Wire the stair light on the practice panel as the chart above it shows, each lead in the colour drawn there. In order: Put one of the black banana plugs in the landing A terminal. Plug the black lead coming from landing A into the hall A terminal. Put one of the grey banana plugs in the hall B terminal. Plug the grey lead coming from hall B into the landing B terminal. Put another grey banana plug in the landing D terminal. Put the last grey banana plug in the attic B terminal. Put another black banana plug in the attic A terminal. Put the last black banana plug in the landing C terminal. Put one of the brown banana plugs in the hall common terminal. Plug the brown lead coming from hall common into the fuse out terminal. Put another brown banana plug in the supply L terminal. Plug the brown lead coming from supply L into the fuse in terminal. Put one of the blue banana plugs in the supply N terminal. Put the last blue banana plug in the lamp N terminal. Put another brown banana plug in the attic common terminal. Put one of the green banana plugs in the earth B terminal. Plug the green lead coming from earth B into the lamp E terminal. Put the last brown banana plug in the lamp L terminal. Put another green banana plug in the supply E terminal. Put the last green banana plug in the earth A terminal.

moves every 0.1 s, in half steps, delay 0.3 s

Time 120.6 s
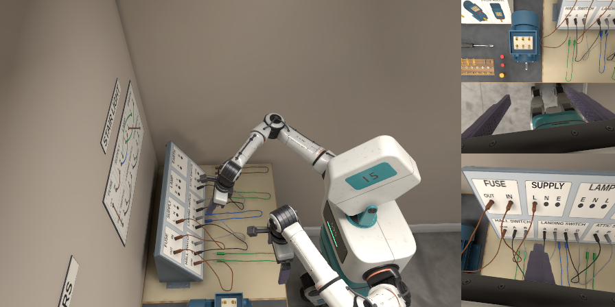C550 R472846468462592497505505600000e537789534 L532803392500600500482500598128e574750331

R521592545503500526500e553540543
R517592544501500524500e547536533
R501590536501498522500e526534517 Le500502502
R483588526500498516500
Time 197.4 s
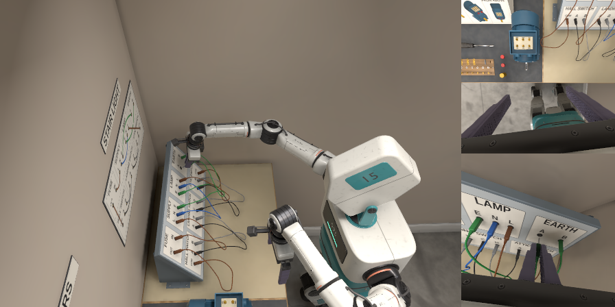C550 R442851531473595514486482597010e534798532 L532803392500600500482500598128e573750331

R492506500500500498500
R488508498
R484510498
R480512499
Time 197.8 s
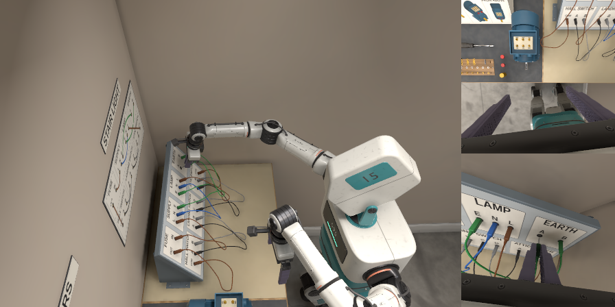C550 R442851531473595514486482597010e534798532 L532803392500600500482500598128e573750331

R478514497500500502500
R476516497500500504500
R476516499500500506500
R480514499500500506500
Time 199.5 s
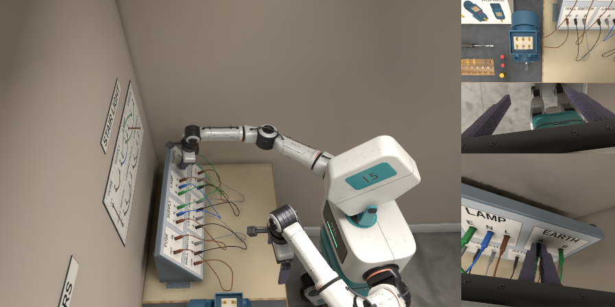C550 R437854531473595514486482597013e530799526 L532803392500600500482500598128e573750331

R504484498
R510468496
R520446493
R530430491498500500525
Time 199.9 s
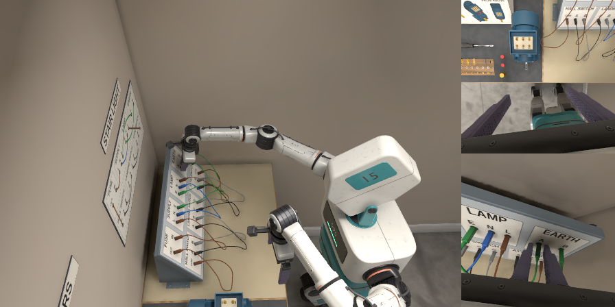C550 R437854531473595514486482597024e530799526 L532803392500600500482500598128e573750331

R550434495494502504500e541478551
R570448498490506508500e566488576
R588464504484508512500
R598472505480506515500
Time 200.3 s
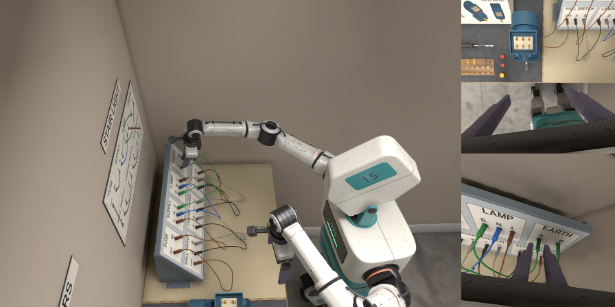C550 R441843529473595513486482597024e532795529 L532803392500600500482500598128e573750331

R596478505482506513500
R584482504484506510500
R560488502488504506500
R538492501492502502500
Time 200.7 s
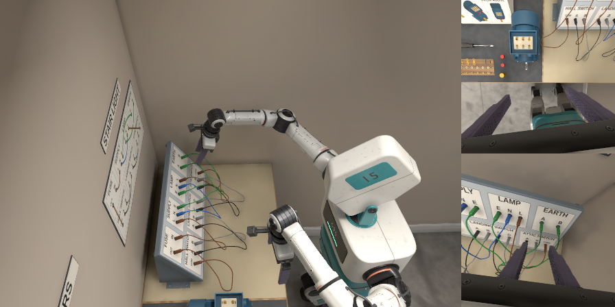C550 R459833530464593505492491599049e551796548 L532803392500600500482500598128e573750331

R516498500494502500500
R504500500
hold
hold
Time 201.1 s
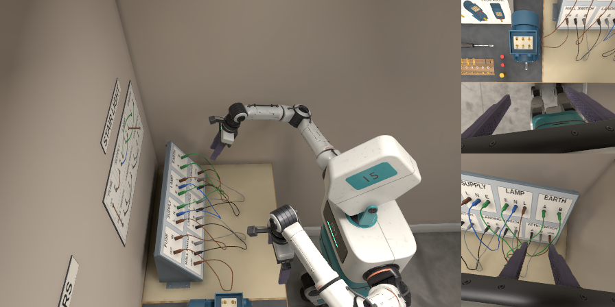C550 R474830530458591499496499600049e566799556 L532803392500600500482500598128e573750331

hold
hold
hold
hold
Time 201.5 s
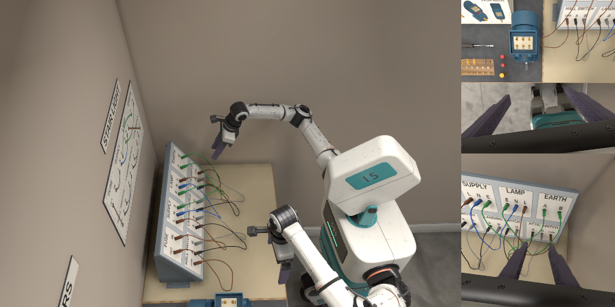C550 R474830530458591498496500600049e566799556 L532803392500600500482500598128e573750331

hold
hold
hold
hold
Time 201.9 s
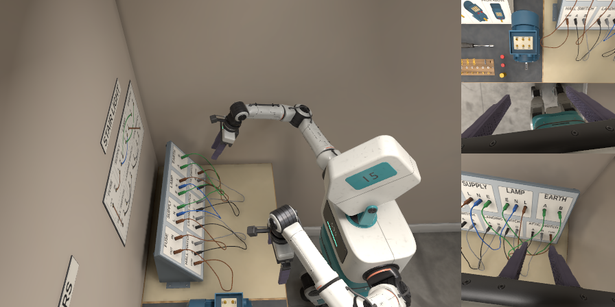C550 R474830530458591498496500600049e566799556 L532803392500600500482500598128e573750331

hold
hold
hold
hold
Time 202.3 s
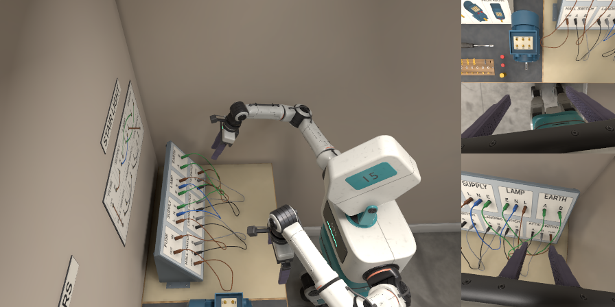C550 R474830530458591498496500600049e566799556 L532803392500600500482500598128e573750331

done
